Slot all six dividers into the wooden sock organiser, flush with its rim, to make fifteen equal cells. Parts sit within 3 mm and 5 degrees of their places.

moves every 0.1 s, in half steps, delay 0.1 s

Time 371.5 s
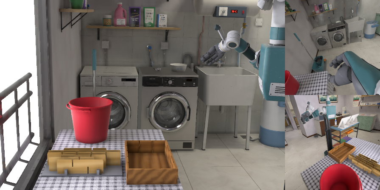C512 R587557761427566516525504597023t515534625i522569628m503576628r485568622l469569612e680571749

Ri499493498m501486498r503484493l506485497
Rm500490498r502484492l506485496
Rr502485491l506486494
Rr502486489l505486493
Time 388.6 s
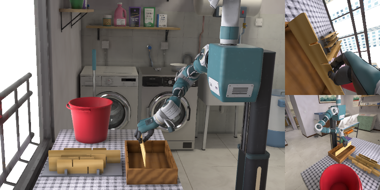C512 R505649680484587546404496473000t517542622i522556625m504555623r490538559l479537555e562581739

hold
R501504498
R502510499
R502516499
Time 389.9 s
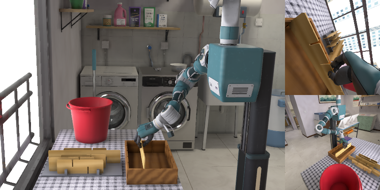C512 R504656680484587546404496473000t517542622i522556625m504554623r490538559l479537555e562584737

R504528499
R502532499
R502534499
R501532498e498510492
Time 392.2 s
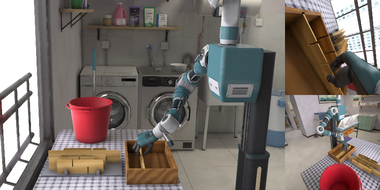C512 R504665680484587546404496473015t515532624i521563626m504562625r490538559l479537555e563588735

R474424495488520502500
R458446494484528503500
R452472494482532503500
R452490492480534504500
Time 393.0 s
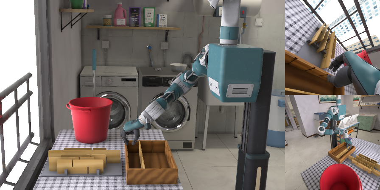C512 R488651677495596527401491514015t515532624i521563626m504562625r490538559l479537555e556589732

R452498494480534504500
R452496492481534506500
R452498494481534508500
R452498494482534510500
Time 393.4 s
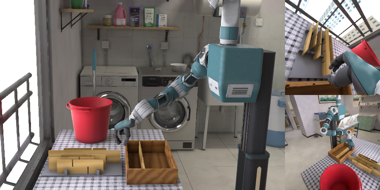C512 R479651675498599516407493535015t515532624i521563626m504562625r490538559l479537555e552594727

R452498494483534512500
R453498491483534512500
R454498493483532513500
R454498493484532515500e479516467
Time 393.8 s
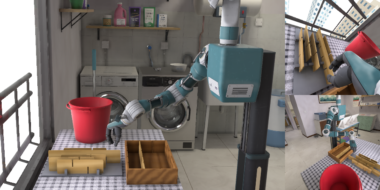C512 R468651673493600502420493560015t515532624i521563626m504562625r490538559l479537555e549599720

R454498493486534515500
R453498491486534515500
R455498491486534517500
R455496491489534518500
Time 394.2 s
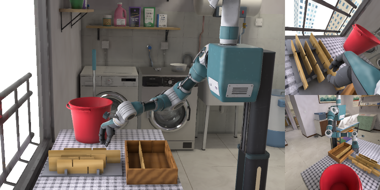C512 R457651672482598494438494578015t515532624i521563626m504562625r490538559l479537555e545603712

R457498490489534518500
R455500491489534520500
R455500491489534520500
R455498491489534520500
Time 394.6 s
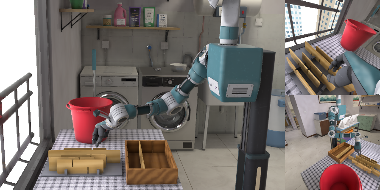C512 R447651670468594492459494591015t515532624i521563626m504562625r490538559l479537555e541607702

R457498490491534517500e470502450
R457502490491532517500e468500449
R457510490491532517500e470498449
R470526492492522515500
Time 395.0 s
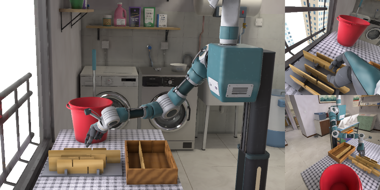C512 R437652668455589494482498598015t515532624i521563626m504562625r490538559l479537555e535608692

R486534496497512509500
R500528500
hold
R502500499500500500500
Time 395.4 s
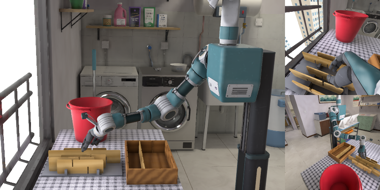C512 R434657668450586495491500600015t515532624i521563626m504562625r490538559l479537555e533609685

hold
R502500499
R503514503493500498500
R502530508487500498500
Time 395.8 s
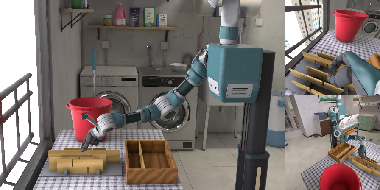C512 R434657668450587495491500600015t515532624i521563626m504562625r490538559l479537555e533609685

R502536508487500500500
R503534503
R504528499
R503522497
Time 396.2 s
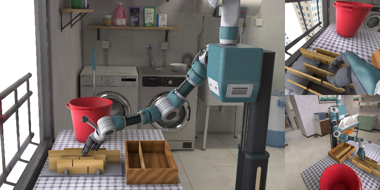C512 R434665669451586489491507599015t515532624i521563626m504562625r490538559l479537555e534610685

R501512498
R502504499
hold
hold
hold
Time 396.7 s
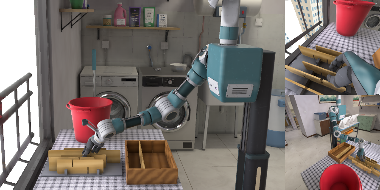C512 R434667669451586489491507599015t515532624i521563626m504562625r490538559l479537555e534611684

Rt500507500i500496500m500496500
Rt502515496i500492497m500492496
Rt502516495i500491497m501492496
Rt503516494i500492497m501492496
Rt503516494i500492497m501492496
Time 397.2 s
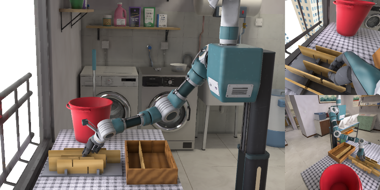C512 R434668669451586489491507599000t516541623i521556624m504556623r490538559l479537555e534611684

Rt503518492
hold
Rt502517492
Rt501517492
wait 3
R503480497507496504500
R503460495514490506500
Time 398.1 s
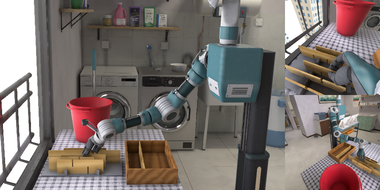C512 R434667669451586489491507599000t516542622i522556624m505556623r490538559l479537555e534611684

R505432494517488507500e502492527
R505410494514490506500e497488532
R510394499e498486534
R523398506502498501500e503488537
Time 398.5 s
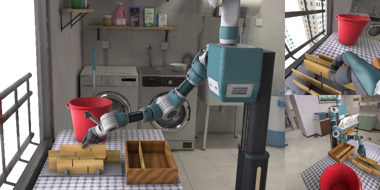C512 R434652669447585495484496599000t517543622i522557624m505556623r490538559l479537555e535609689

R553428524e526496553
R582462538e553504565
R600486547e570506573
R602494548e576500573
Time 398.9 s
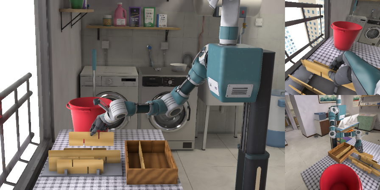C512 R446639674447585495483495598000t517543622i522557624m505556623r490538559l479537555e541609699

R604502548502500499500e580492572
R604502548e580484572
R604502548e582476571
R602500548e582466571
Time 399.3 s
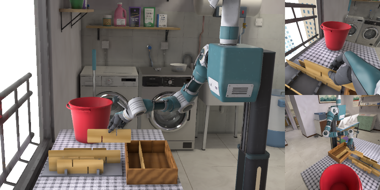C512 R467639685447585496483494598000t517543622i522557624m505556623r490538559l479537555e557607715

R602498548e582454569
R602498548e579444568
R602500548e577432567
R604500548e570418566
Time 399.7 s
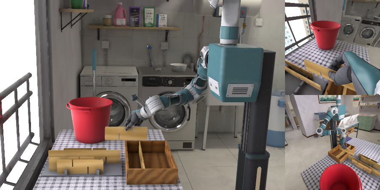C512 R487639695447584496483494598000t517543622i522557624m505556623r490538559l479537555e574599729

R604500548e562402565
R597502546
R573512532e541432531
R543522518e539478505
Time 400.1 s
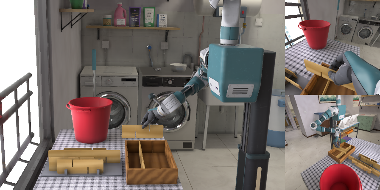C512 R508639706447584496483494598000t517543622i522557624m505556623r490538559l479537555e586580742

R521520506501502498500e528504496
hold
hold
hold
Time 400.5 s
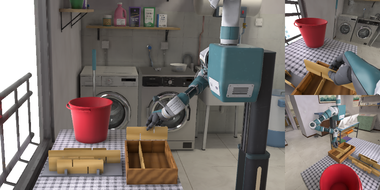C512 R511643707447585496484494599000t517543622i522557624m505556623r490538559l479537555e592578743

hold
R501514498504504501500
R503530497508506500500
R505536496
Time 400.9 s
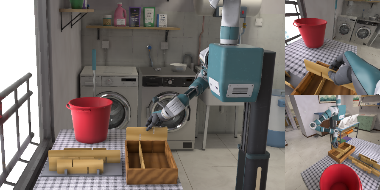C512 R511645707447585499486492599000t517543622i522557624m505556623r490538559l479537555e592580742

R503530497504502501500
R501518498502502501500
R501508498
hold
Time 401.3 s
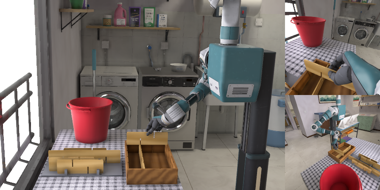C512 R512650707447585502487490599000t517543622i522557624m505556623r490538559l479537555e594587738

hold
R501506498
R501514498
R501518498
R502516499
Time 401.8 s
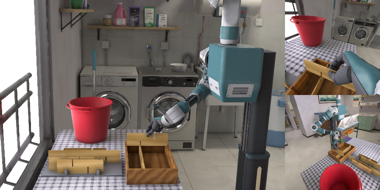C512 R512652707447585502488490599000t517543622i522557624m505556623r490538559l479537555e594588737

R501510498
hold
hold
hold
R500508500e494498502
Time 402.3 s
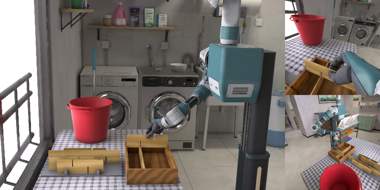C512 R512654707447585502488490599000t517543622i522557624m505556623r490538559l479537555e595589736

R500518500e496502499
R499526498
R501526498
R503526497
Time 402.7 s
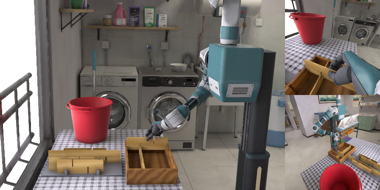C512 R512658707447585502487490599000t517543622i522557624m505556623r490538559l479537555e594590735

R501528498
R501532498
R500536500
R502532499
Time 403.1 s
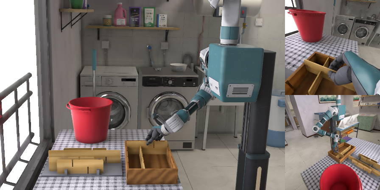C512 R512664707447585502488490599000t517543622i522557624m505556623r490538559l479537555e595594733

R501526498
R501516498e495504497
hold
hold
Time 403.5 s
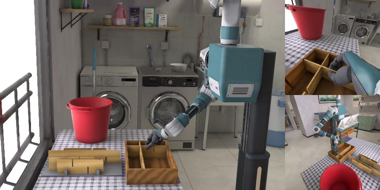C512 R512669707447585502488489599000t517543622i522557624m505556623r490538559l479537555e596596731

hold
Rt500493500i500504500m500504500
Rt501495499i499504500m501504500
Ri499504500m501504500
Rt499494500i499504500m500504500
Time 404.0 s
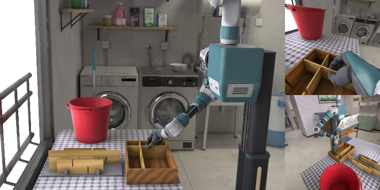C512 R512669707447585502488490599006t517539621i521560624m505559623r490538559l479537555e595596731

Rt498494502i500503501m499504502
Ri500501501m499502502
Rt499498502i500499501
hold
Rt499499501m499500501
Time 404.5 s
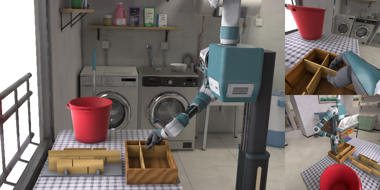C512 R512669707447585502488490599015t516532624i521563625m505562625r490538559l479537555e595596731

hold
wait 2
R499474498
R498446499
R484424496
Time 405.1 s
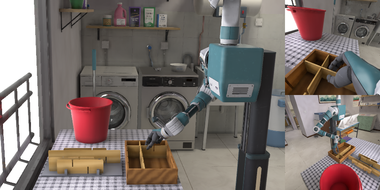C512 R512665707447585502488490599016t515531624i521562625m504563626r490538559l479537555e595595731

R466420491e473478521
R435442486498502499500e456506501
R411472481e444534479
R397492477498502499500e437552465
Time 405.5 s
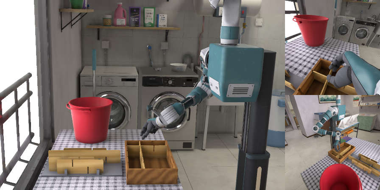C512 R503652706448585502488491599016t515531624i521562625m504563626r490538559l479537555e591592734

R395496478498500499500e431550460
R396496479496502499500e430544456
R397498479496502499500e428536455
R397498477496502499500e423530452
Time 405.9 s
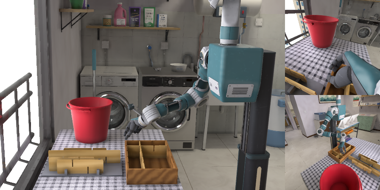C512 R481652701449586500489494599016t515531624i521562625m504563626r490538559l479537555e577603726

R397498479e423524452
R397496479496500499500e422518450
R399496478496500499500e420512449
R397496479496502499500e419506445
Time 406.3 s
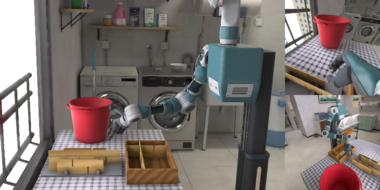C512 R459652696450586498489497599016t515531624i521562625m504563626r490538559l479537555e561608715

R399498478e418498443
R399500478496502501500e417492440
R406506480496502501500e421486440
R438524488
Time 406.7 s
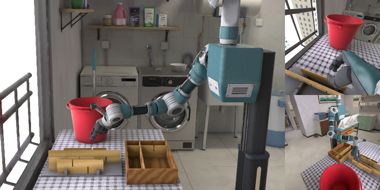C512 R438652692450587496491499600016t515531624i521562625m504563626r490538559l479537555e543608703

R473536494500500500500
R499530498
hold
R504500501
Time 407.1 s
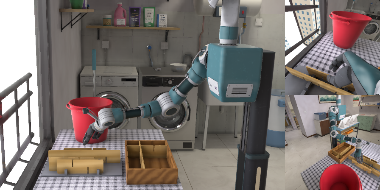C512 R432658690450587495491500600016t515531624i521562625m504563626r490538559l479537555e536607696

hold
hold
hold
R503512503492500500500
R504528507485500500500
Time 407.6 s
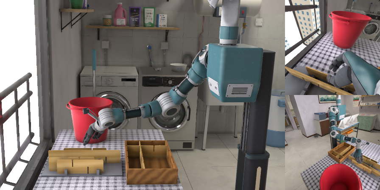C512 R432658691450587495491500600016t515531624i521562625m504563626r490538559l479537555e537608696

R504536507
R502534501496500499500
R503528497
R504522499
